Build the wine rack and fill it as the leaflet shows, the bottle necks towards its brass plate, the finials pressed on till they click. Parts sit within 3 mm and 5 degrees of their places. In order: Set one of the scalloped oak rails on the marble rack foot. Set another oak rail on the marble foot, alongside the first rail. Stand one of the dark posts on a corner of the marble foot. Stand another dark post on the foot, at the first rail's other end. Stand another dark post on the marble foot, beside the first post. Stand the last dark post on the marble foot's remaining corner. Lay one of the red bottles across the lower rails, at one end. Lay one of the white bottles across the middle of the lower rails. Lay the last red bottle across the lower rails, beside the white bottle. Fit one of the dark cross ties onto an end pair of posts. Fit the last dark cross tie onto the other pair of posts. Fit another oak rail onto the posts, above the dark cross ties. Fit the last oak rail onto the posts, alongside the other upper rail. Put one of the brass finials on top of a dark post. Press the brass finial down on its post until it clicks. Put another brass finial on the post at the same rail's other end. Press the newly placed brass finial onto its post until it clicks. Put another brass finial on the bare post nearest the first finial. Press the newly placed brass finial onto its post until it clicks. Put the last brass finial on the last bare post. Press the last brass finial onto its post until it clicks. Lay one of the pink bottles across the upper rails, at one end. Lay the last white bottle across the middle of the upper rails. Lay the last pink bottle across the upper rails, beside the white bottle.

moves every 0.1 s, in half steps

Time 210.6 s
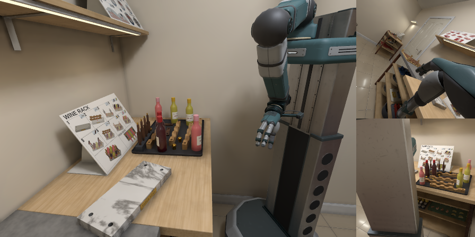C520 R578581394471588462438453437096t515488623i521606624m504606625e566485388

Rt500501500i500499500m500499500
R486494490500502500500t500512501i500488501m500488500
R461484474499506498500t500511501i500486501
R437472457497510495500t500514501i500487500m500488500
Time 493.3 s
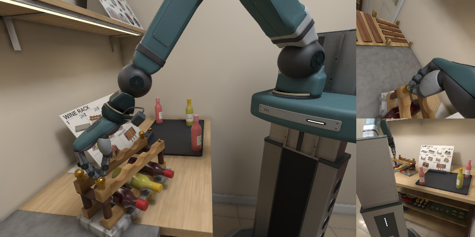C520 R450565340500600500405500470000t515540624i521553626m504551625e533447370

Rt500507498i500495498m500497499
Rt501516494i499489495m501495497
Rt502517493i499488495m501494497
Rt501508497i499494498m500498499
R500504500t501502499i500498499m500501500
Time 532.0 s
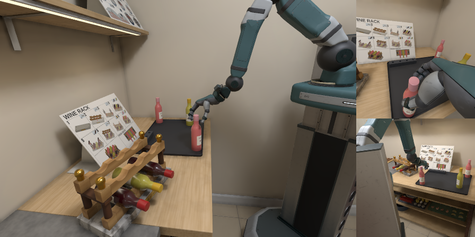C520 R520576450458584466437500578063t515508624i521586625m504585626e587449440

R500580500
R500578502
R501576502
R502562500
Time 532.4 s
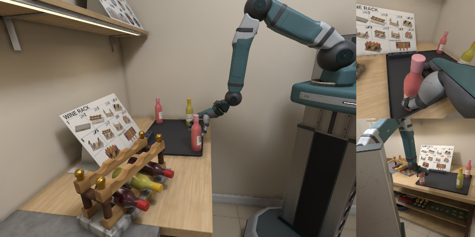C520 R520592450458584466437500578063t515508624i521586625m504585626e577463443

R502544500
R501522502
hold
R502500500500500500500
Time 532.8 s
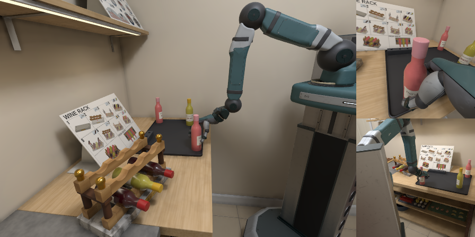C520 R520598450458584466437500578063t515508624i521586625m504585626e574469444

hold
R500500500t500507500i500494500m500494500
Rt500513500i500488500m500488500
Ri500488500
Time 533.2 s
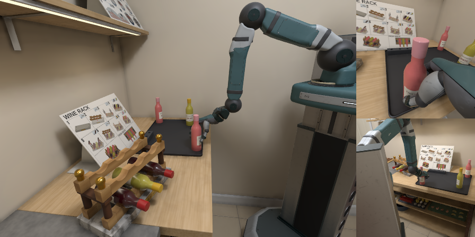C520 R520598450458584466437500578047t515516624i521578626m504578626e574469444

Rt500509499i500495499m500497499
Rt502522496i500488498m501494498
Rt503536489i499479495m501489496
Rt503538487i499476494m501487496
Rt503539486i499474493m500484496
Rt503536488i499475494m500485496
Rt503532490i499478495m500486497
Rt502527492i499481496m501489497
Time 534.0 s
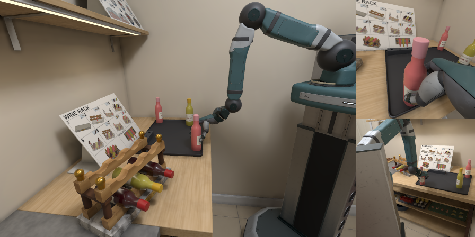C520 R520598450458584466437500578042t515519624i521576625m503577625e574469444

R500494500t502521495i500486497m501491498
R499468498502498500500t501516497i500489499m501493499
R495440495504496501500t501515498i500490499
R485430486511486499500t501514498i499491499
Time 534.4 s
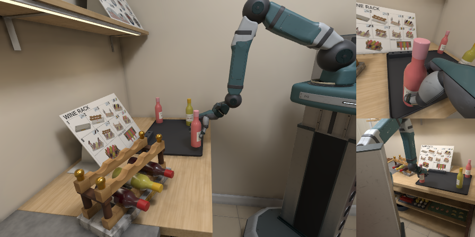C520 R519590449459585467435498576044t514518625i522576626m504577626e577463443

R477436476517478498500m500494498
R469450467523472498500t502514497i499492498
R468466465525470498500t502515497
R470474465525470498500t502518496i500490498m501493498
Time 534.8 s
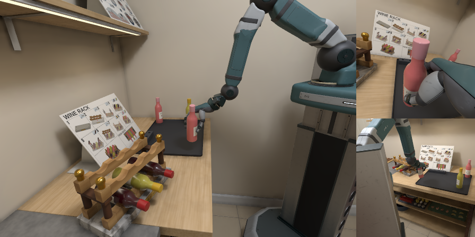C520 R513582443466590474421488560044t515517624i521576625m504576625e581455438

R470476463525470500500t503524494i500486497m501491498
R468476463525470500500t503528493i500483497m501490498
R469476461525470500500
R471474461527470501500
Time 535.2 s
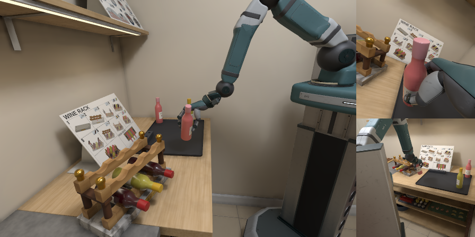C520 R507577436472595484410479538043t515518624i522575625m504576625e582453433

R471474461527470501500t503526494i499485497
R470476463527470501500t503524494i499486497m500491498
R470476463526470503500t502522495i499487497m500492498
R471476461526472503500t502521495i499488497m500493498
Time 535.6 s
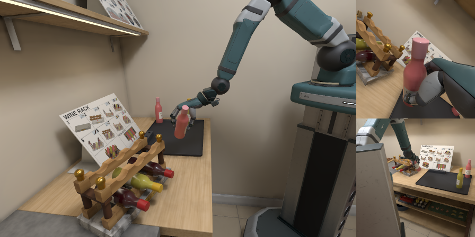C520 R501573429473596497404474513043t515518624i522575625m504576625e583452429

R471474461526472503500t502520496i499489498
R471476461526472503500
R471476461526472503500t502521496
R471476461526472505500
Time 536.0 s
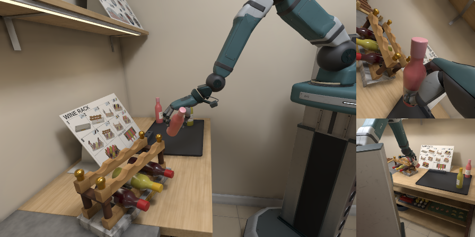C520 R494568422471595510405472487043t516518625i522576625m504576625e583451425

R473476462528472505500
R473476460528472505500
R473476460528472505500
R471476461528474505500
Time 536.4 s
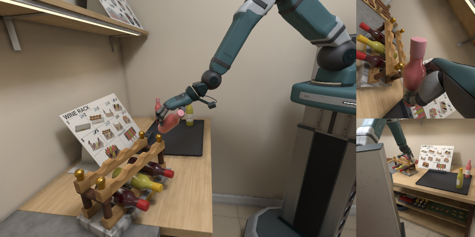C520 R488563415464591523411474462043t517518625i522576625m504576625e584451421

R471478461528474505500t500521496i499488498
R473478462527474507500
R473476460527474507500
R473476462527474507500
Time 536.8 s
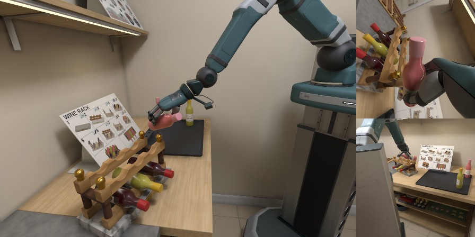C520 R481559408455583533421480442043t516518625i521576625m504576625e583452417

R473476462529474507500
R473478462529474509500
R471478461529474509500t499520496
R473478462529474509500
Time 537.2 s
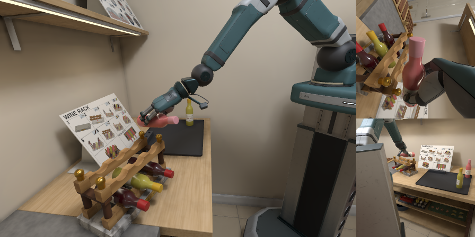C520 R474554401443572540435491425043t516518625i521576625m504576625e582453414

R473478462529476509500
R473484462529476509500
R472498464529476509500
R475532467525480508500
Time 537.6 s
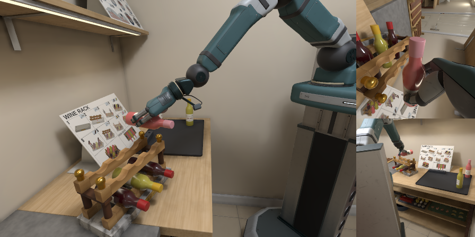C520 R467552393432559543449504414043t516518625i521576625m504576625e580457410

R480562472519484507500
R489570485511490505500
R498556493
R502530499
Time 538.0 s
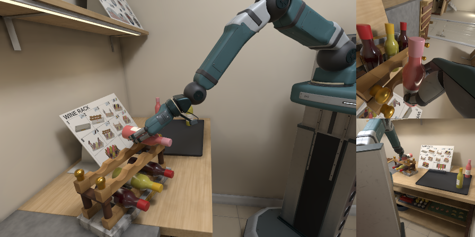C520 R465565391428554543454509412043t516518625i521576625m504576625e574467408

hold
R502498499
hold
hold
hold
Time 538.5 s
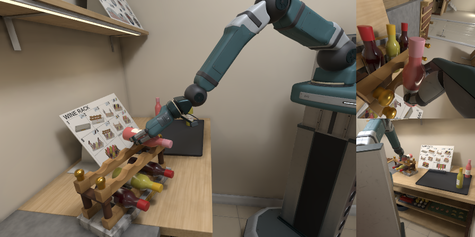C520 R465566391428554543454509412043t516518625i521576625m504576625e574467408

R500514502494504499500
R499532504488508499500
R500536502488506499500
R500528500
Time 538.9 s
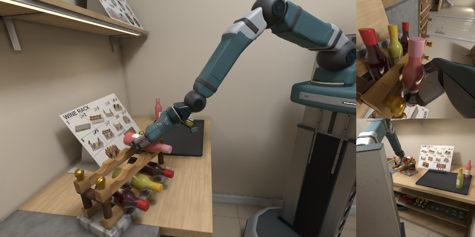C520 R465572391430557542451504413043t516518625i521576625m504576625e572471408

R502516500
R502504500500500500500
R502500500
hold
Rt500515497i499491498m501495499
Rt500505500i500497500m500498500
Rt500499500i500501500m500501500
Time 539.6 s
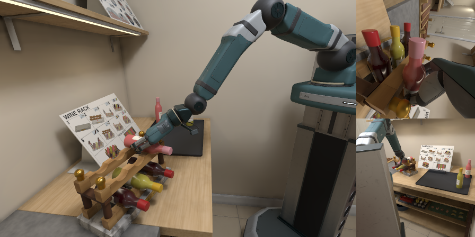C520 R465573391430557542451504413044t514518625i521576625m504577625e571473407

Rt500497500i500503500m500503500
Rt500495500i500505500m500505500
Rt500495500i500505500m500505500
Rt501497500i500502500m500501500
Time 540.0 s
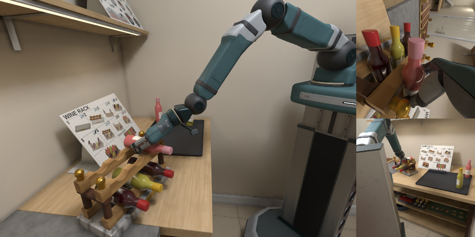C520 R465573391430557542451504413054t514513625i521581626m504582625e571473407

hold
hold
Rt500501500
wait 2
R500472500
R500440502
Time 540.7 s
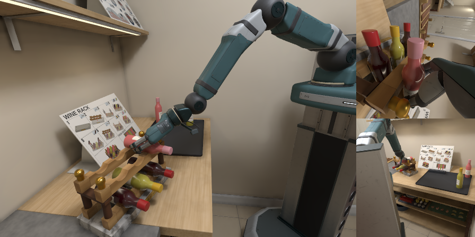C520 R465571391430557542451504413054t515513625i521582626m504581625e572471408

R506416510496504499500
R512416519490508498500
R522440535483516494500
R529472549475522492500
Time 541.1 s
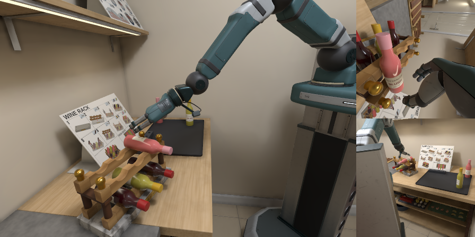C520 R468556395433562542446499416054t515513625i521582626m504581625e578459410

R533492556473526493500
R535498558473526493500
R535500558473526493500
R534500560473528493500
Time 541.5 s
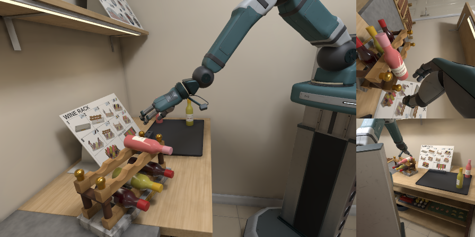C520 R476555406444573540431486429054t515513625i521582626m504581625e582453416

R533502558472528495500
R533502558472528495500
R533500558472528495500
R535500558474528495500
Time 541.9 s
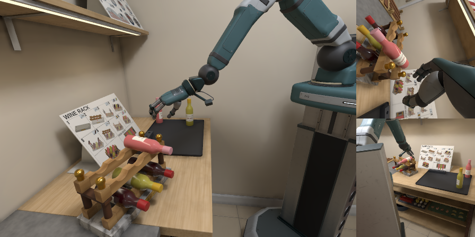C520 R483556418455583533418476448054t515513625i521582626m504581625e585449421

R535502558474528497500
R533502556474528497500
R533502558474528497500
R535502558474528497500
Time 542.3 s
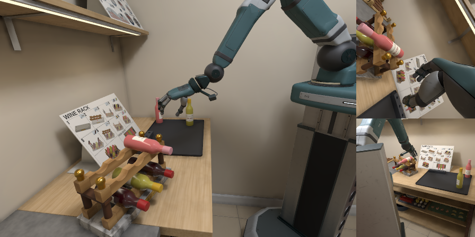C520 R491556429462589525409469472054t515513625i521582626m504581625e588446426

R533502556473528499500
R533502556475528500500
R535502558475528500500
R535502557475530500500
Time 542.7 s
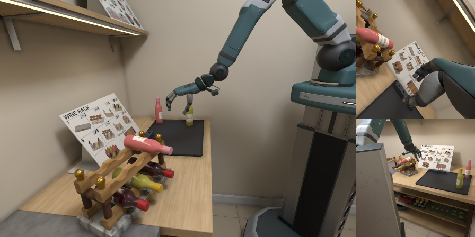C520 R498557440466593515406466497054t515513625i521582626m504581625e591443431

R533502556475530502500
R533502556475530502500
R535504557475530502500
R536502555477530502500
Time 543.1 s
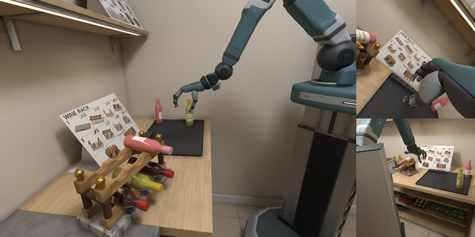C520 R506558450467594504409467524054t515513625i521582626m504581625e594442435

R534502554476530504500
R534504554476530504500
R536504555476530504500
R536504555478530505500
